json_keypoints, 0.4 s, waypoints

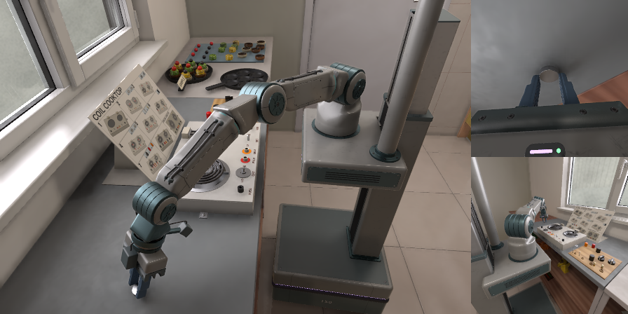R 529 655 21, 27 30 -92, -75 66 0, 30. Base. Camera 214 989 668, 17 -78 -60, -98 -18 -4
{"arm": {"points": [496.7, 619.2, 130.9, 547.7, 638.6, 21.1, 510.1, 672.0, 21.1]}, "base": [0.0, 0.0, 0.000]}

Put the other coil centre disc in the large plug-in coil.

{"arm": {"points": [485.2, 585.7, 160.8, 536.8, 599.1, 51.1, 509.0, 633.3, 51.0]}}
